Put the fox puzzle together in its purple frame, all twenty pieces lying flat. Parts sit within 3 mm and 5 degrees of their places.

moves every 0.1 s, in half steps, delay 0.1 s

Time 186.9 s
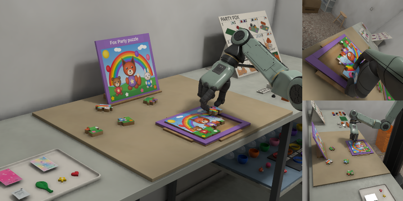C520 R561636604488599511429499429021t523528630i523582631m508554576r487552567e622597548

R498500500497500496500
R500502500498500498500
R502506500t499512495i502488496
R500506500
R500506500
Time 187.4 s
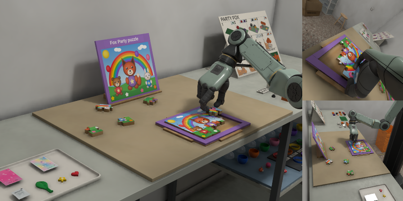C520 R561637604491599509430500428021t522528630i523582631m508554576r487552567e621597549

R500506500
R500506500
hold
hold
R500502500
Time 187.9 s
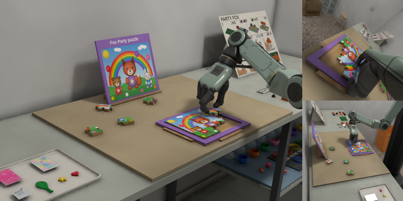C520 R561637604491599509430500429021t521529629i523583631m508554576r487552567e621597549

R500498500
R500494500
R500492500
R502492500500502502500
R504494499499506506500
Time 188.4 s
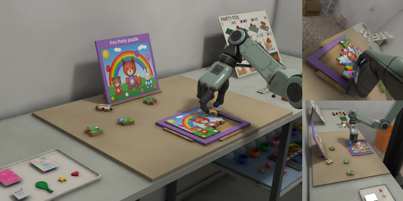C520 R561636604491599509430500429021t521529629i523583632m508554576r487552567e621597549

hold
hold
R500500500t502511496
hold
R500500500498500500500
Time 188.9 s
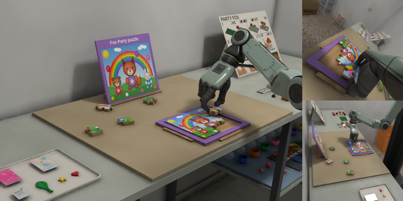C520 R562636604488599509428498430021t521529629i523583632m508554576r487552567e622597548

R498502502487498498500
R499502504479498496500
R499502504479498496500
R498502502485498497500
R500502500
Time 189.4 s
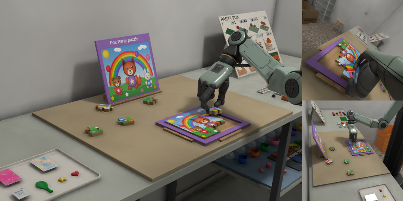C520 R561636604490599496429490430021t522528629i523582632m508554576r487552567e620595554

R500504500
R500506500
R500506500
hold
hold
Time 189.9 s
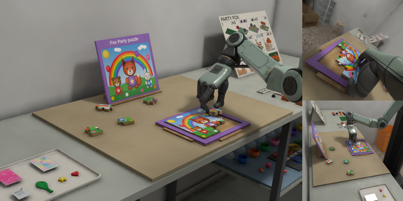C520 R561637604491599493429489430021t522528629i523582632m508554576r487552567e620594555

hold
R500500500500502500500
R500502500502502500500
R500502500504500499500
R500500498508500501500
R500500498512500500500
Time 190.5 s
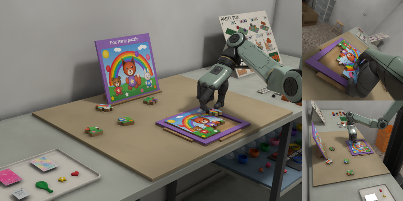C520 R561638604491599495429490430021t522528629i523582632m508554576r487552567e620595555

R500502498512500500500
R500502498508500501500
hold
R500500500502500500500
hold
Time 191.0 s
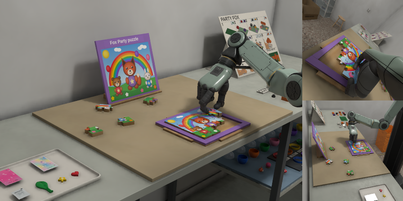C520 R561638604491600503429496430021t522528629i523582632m508554576r487552567e621596551

hold
R498502500495496497500
R498504500493494493500
R498504500495496495500
R498504500
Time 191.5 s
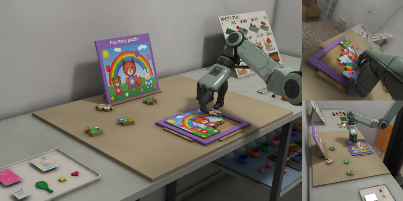C520 R561639604494600501430496428021t522528629i523582632m508554576r487552567e619595553

R500502500
R502502500
hold
hold
hold
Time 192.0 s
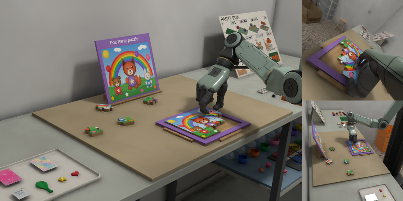C520 R561639604495600500431496428021t522528629i523582632m508554576r487552567e619595553

hold
hold
R500500500t500506498i501493497
R500498500t499500500i500499500
Rt500499500i500501500
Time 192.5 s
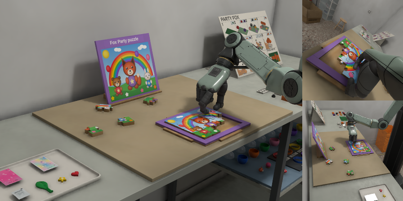C520 R561639604495600500431496428021t522528629i523582632m508554576r487552567e619595553

R498494500
R487480498500504500500t501498500i500502500
R473466497500510498500t500496500i499505500m500499505r500498504
R442464494500520498500t499494502i499507499m500500507r500499506
R409472492500532498500t499496501m500500507r500499506
